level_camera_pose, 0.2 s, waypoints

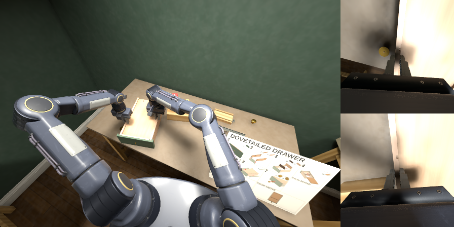R -87 686 515, 0 100 0, -98 0 18, 12. L -292 686 485, 0 100 0, 98 0 -18, 12. Base. Camera 1582, 0 78 63, 100 0 0
R478671379500600500402500518012 L427671371500600500598500482012 B500500500

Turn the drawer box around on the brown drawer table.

R478671379500600500402500518026 L427671371500600500598500482026 B500499500
